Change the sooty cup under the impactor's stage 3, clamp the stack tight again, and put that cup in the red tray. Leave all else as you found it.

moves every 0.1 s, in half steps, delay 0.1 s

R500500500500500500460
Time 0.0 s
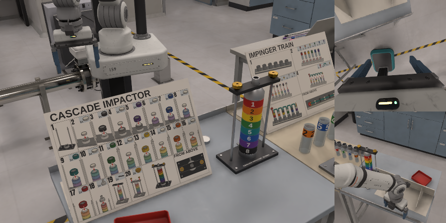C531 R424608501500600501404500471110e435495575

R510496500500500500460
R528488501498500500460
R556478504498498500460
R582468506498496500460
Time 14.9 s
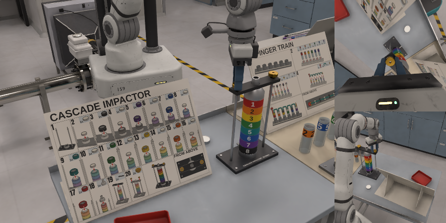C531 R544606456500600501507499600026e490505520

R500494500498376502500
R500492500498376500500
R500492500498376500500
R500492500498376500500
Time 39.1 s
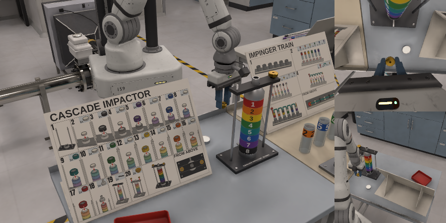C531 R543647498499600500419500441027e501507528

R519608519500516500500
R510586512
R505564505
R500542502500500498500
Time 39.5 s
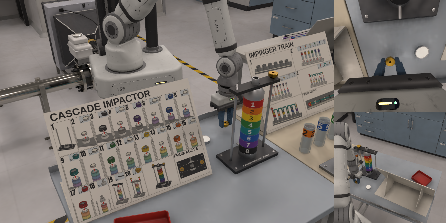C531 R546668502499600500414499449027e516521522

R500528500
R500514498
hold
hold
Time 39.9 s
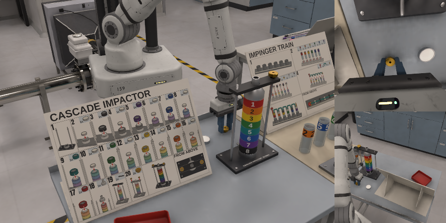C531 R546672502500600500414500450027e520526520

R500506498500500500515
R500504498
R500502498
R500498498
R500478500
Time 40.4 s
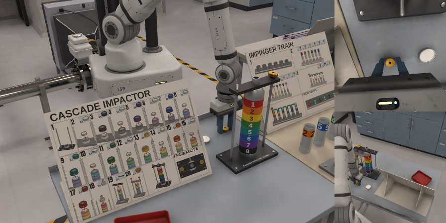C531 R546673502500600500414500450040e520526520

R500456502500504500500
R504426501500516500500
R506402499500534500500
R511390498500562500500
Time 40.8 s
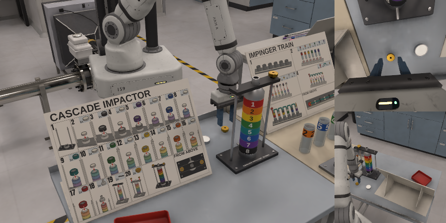C531 R547661502500600500410500457042e515520523

R514392498500588500500
R518394499502600500500
R518396499502602500500
R519396497500600500500
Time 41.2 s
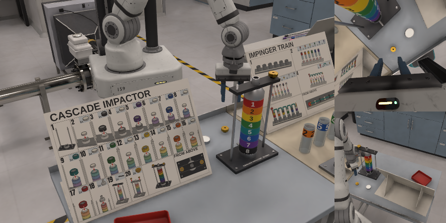C531 R550639501500600500402500518042e503507531

R521398497500600500500
R523398496502602498500
R524400490502602498500
R528404480502602500500
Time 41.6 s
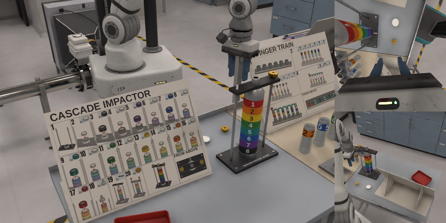C531 R555617500500600500439500579042e493500538

R534412467500602500500
R544430447500602500500
R551450428500598500500
R557476414502578500500
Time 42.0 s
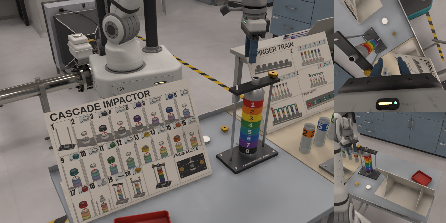C531 R561601494500600500498500600042e491499538

R556492410500552500500
R543500428500526500500
R528500452
R514500478
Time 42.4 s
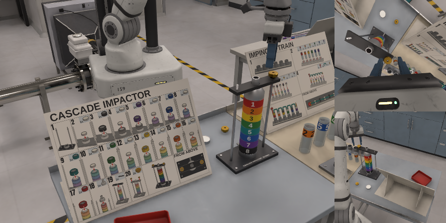C531 R573598475499600501540500592042e501507528

R505500493498500498500
hold
hold
hold
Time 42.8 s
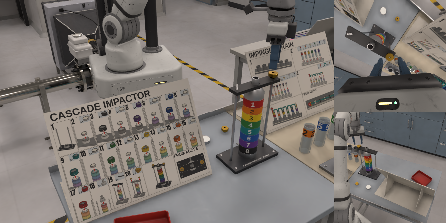C531 R574598473500600500540500592042e502509526

R498518498
R499534496
R499540496
R500532498
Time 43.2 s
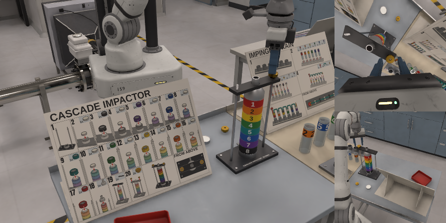C531 R574603473500600500540500592042e503509525

R500518502
hold
R500500500
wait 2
R500500500500502502460
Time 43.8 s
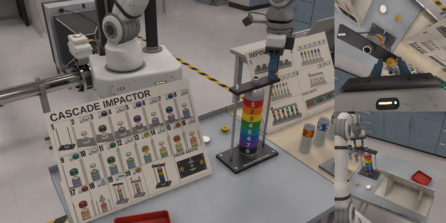C531 R574606473500600500540500592042e504511524

R500500500500502502460
R500500500500500500460
hold
R500498502500500500468
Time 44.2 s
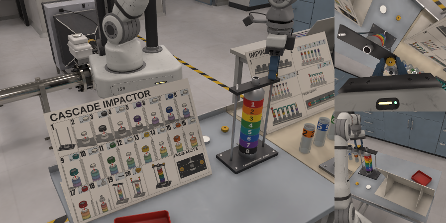C531 R574606473500600500540500592028e505511524

hold
R500498500500474500500
R500496500500426500500
R500496500498390500500
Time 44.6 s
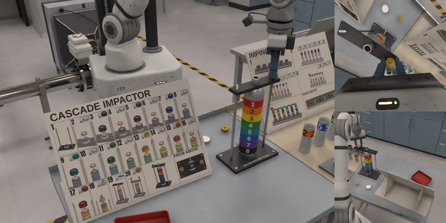C531 R574606473500600500528500596027e505511524

R500494500498376500500
R500494500498374502500
R500492500498376502500
R500492500498376500500
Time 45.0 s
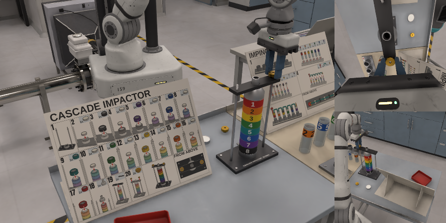C531 R574606473500600500453500588026e505511524

R500492500498376500500
R500492500498376500500
R500492500498376500500
R500492500498374500500
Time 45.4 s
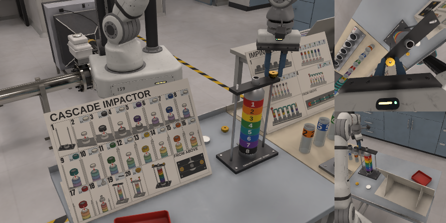C531 R574606473499600500400499508026e505511524

R500492500498374500500
R500492500498376500500
R500492500498376500500
R500492500498376500500
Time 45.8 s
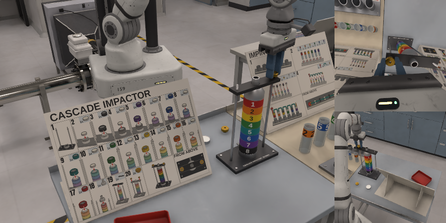C531 R574606473500600500432500427026e505511524

R500492500498376500500
R500492500498376500500
R500492500498374500500
R500492500498374500500
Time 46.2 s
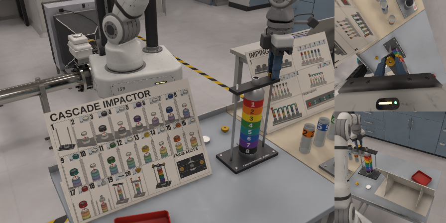C531 R574606473500600501515501401026e505511524

R500492500498376500500
R500492500498376500500
R500492500498376500500
R500492500498376500500
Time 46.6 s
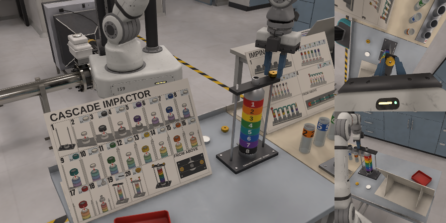C531 R574606473499600501587501450026e505511524

R500492500498376500500
R500492500498374498500
R500492500498374498500
R500492500498402498500
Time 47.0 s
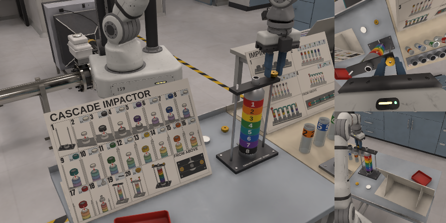C531 R574606473499600501596501526026e505511524

R500492500498450500500
hold
hold
R500492500498502498511
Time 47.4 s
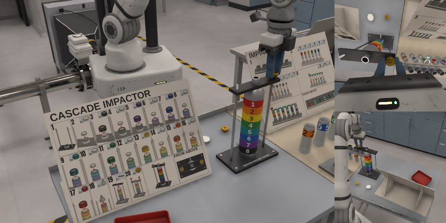C531 R574606473499600500575500566026e505511524

R500492500500510498500
R500494500500552500500
R500498500500596500500
R500506502500620500500
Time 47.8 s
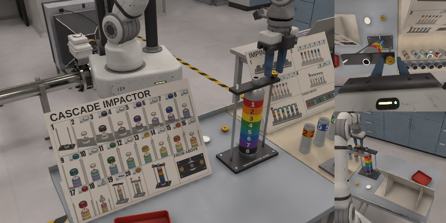C531 R574605473500600500589500546037e504511524

R500504502502624500500
R498502502502624498500
R500502500500624498500
R500502500500624500500
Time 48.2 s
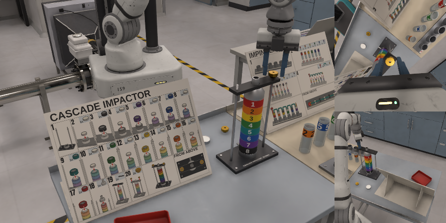C531 R574605473500600500595500470037e504511524

R500502500502624500500
R500500500502624500500
R498500500502624500500
R500500502502624500500
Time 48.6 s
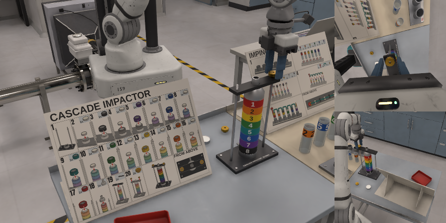C531 R574606473500600500536500407037e505511524

R500500500500624498500
R500498500500624498500
R498498500502624500500
R500500500502624500500
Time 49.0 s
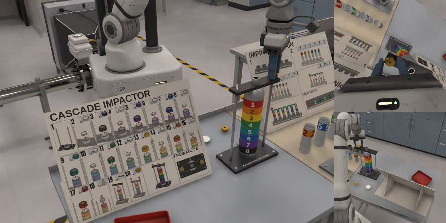C531 R574606473500600500440500420037e504511525

R500500500502624500500
R500500502500624498500
R500498500500626498500
R500500500502626500500
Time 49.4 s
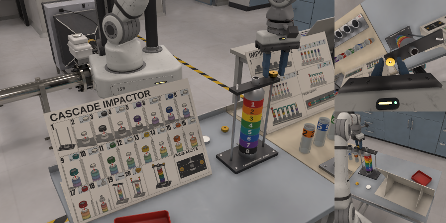C531 R574606473500600500400500496037e505511524

R500500500502624500500
R500500500500624500500
R500498500500624498500
R500498500500624498500
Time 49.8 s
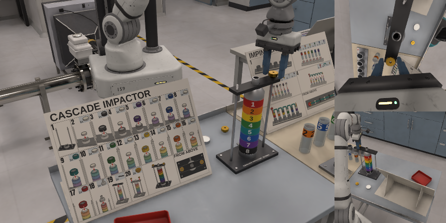C531 R574606473500600500427500568037e505511524

R500500500502624500500
R500500502502624500500
R500500500500616500500
R500498500500574500500
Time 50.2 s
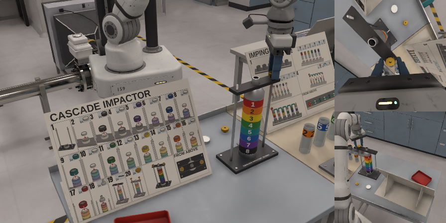C531 R574606473500600500519500598037e505511524

R500500500500530500500
hold
hold
R500498500500498500463
hold
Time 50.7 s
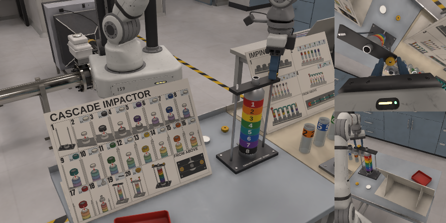C531 R574606473499600500541500591037e505511524

hold
hold
hold
hold
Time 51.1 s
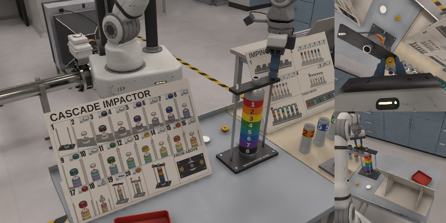C531 R574606473499600500540500592027e505511524

R498500500500492500500
R498498500500450500500
R498498500498404500500
R498496500498382500500
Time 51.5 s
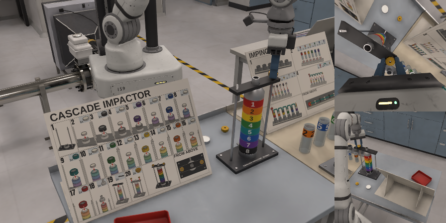C531 R574606473500600500535500594027e505511524

R498496500498376500500
R498494500498376502500
R498492500498376502500
R498492498498376500500
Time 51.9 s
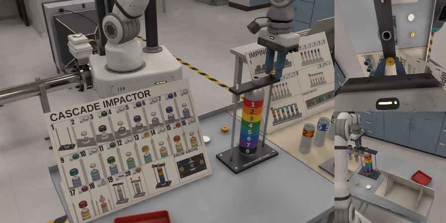C531 R574606473500600500444500583027e505511524

R500492498498374500500
R500492498498374500500
R500492498498376500500
R500492498498376500500
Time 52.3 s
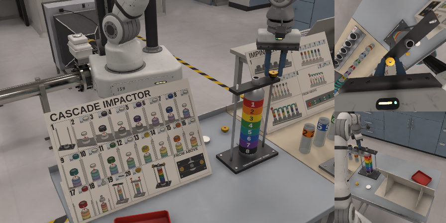C531 R574606473500600500400500507026e505511524

R500492498498376500500
R502492498498376498500
R502492498498376498500
R502492498498374498500
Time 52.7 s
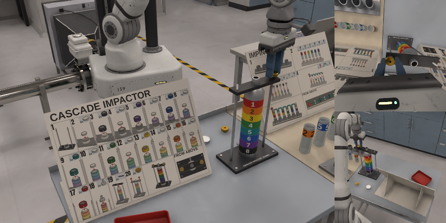C531 R574606473499600501424500435026e505511524

R502492498498374500500
R502492498498376500500
R502492500498376498500
R502492500498376498500
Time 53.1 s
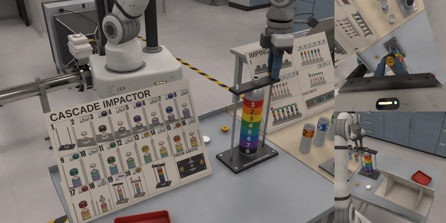C531 R573606473499600501515501401026e505511524

R502492500498376500500
R502492500498376500500
R502492500498374500500
R502492502498374498500
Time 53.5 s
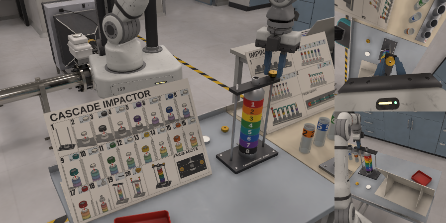C531 R574606473499600500581501441026e505511524

R502492502498376498500
R502492502498376500500
R500494502498384500500
R500494502500426500500
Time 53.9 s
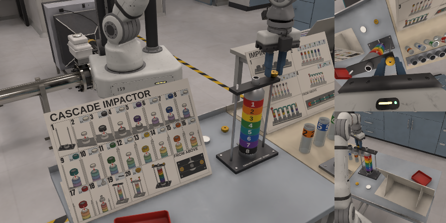C531 R574606473500600500596500526026e505511524

R500494502500470500500
hold
hold
R500494502500502500511
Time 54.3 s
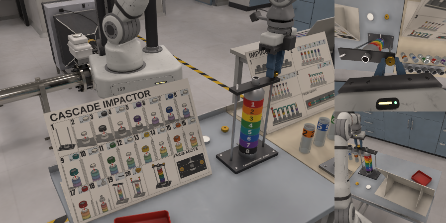C531 R574606473500600500575500566026e505511525

R500494502500510500500
R500494502500550500500
R498500502502596500500
R500504500502620500500
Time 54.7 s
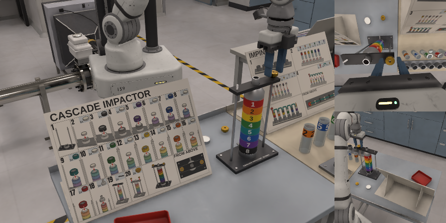C531 R574605473500600500589500546037e504510525

R500504498500624500500
R500504500500624500500
R498504502500624498500
R498502500502624498500
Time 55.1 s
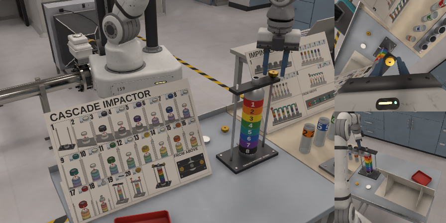C531 R574606473500600500591500460037e505511524

R500498500502624500500
R500498500502624500500
R500500500500624500500
R500500500500624500500
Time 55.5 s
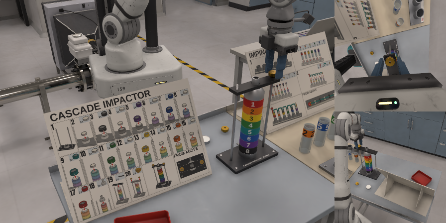C531 R574606473500600500526500403037e505511524

R500500500502624500500
R500500500502624498500
R500500500500624498500
R500498502500624500500
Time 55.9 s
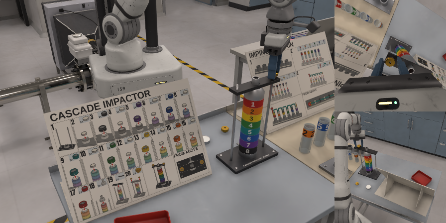C531 R574606473500600500450500414037e505511524

R500500502502624500500
R500500500502624498500
R498500500500626498500
R500498500500626500500
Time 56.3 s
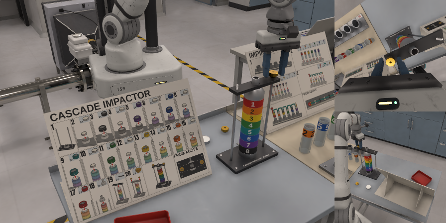C531 R574606473500600500401500485037e505511524

R500498500502624500500
R500500500502624498500
R498500500500624498500
R500500500500624500500
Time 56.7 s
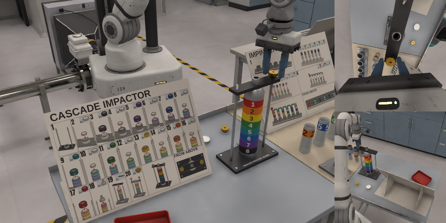C531 R574606473500600500435500576037e505511524

R500500500502624500500
R500500500502624500500
R500498500500616498500
R500498502500574500500
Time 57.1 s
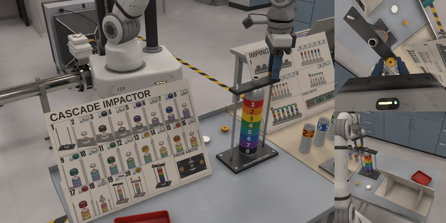C531 R574606473500600500518500598037e505511524

R500500502500530500500
hold
hold
R500498500500498500463
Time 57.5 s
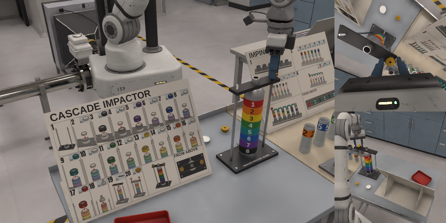C531 R574606473500600500541500591037e505511524

hold
hold
hold
hold
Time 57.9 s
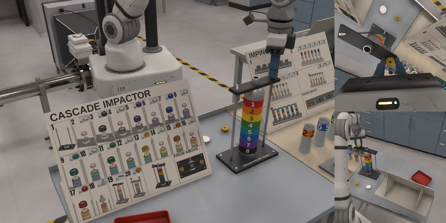C531 R574606473500600500540500592027e505511524

hold
R500500500500492500500
R500498500500450500500
R500498500500404500500
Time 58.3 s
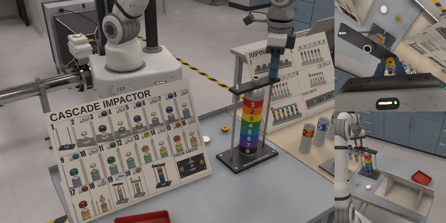C531 R574606473500600500535500594027e505511524

R500496500498382500500
R500496500498378500500
R500494500498376500500
R500494500498374500500
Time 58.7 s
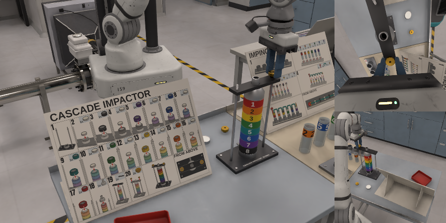C531 R574606473500600501453499588027e505511524

R500492500498374500500
R500492498496376499500
R500492498496376499500
R500492498498376500500
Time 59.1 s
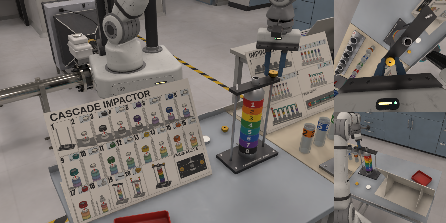C531 R574605473500600500402500518027e505511524

R500492498498376500500
R500492498498376500500
R502492498498374500500
R502492498498374500500
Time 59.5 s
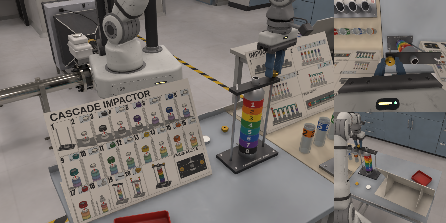C531 R574605473500600500417500444027e504511524

R502492498498376498500
R502492498498376498500
R502492500498376500500
R502494500498376500500
